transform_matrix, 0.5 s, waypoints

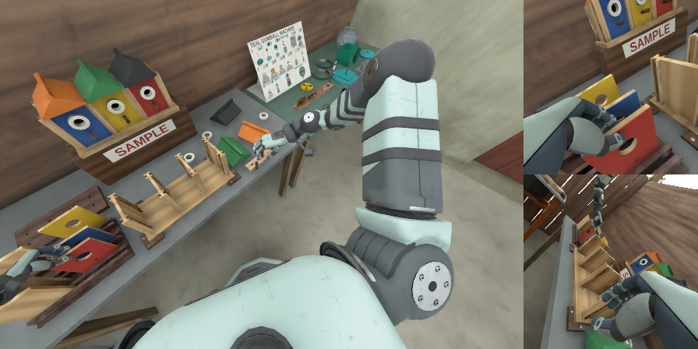R 480 -168 963, 8 33 -94, 19 92 34, 24, tips 13 21 104, 18 58 106, 3 58 105, -10 58 102. L 379 480 911, 15 -42 -89, -94 -35 0, 5, tips 14 -34 104, 18 -52 106, 4 -51 105, -9 -32 49. Base. Camera 117 -24 1468, 50 -19 -85, -35 -94 0
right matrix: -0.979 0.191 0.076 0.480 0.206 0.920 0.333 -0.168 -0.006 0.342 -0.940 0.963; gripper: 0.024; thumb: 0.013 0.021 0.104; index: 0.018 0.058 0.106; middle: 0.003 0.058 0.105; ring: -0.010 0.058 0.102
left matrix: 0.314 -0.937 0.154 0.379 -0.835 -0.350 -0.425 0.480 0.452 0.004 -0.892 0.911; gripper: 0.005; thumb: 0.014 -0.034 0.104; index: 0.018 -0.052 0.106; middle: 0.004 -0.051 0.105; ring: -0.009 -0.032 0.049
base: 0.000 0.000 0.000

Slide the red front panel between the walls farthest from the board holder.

right thumb: 0.013 0.020 0.105; index: 0.018 0.058 0.105; middle: 0.003 0.057 0.105
left matrix: 0.314 -0.937 0.154 0.379 -0.835 -0.350 -0.425 0.478 0.452 0.005 -0.892 0.939; gripper: 0.000; thumb: 0.015 -0.050 0.098; index: 0.018 -0.044 0.103; middle: 0.004 -0.044 0.101
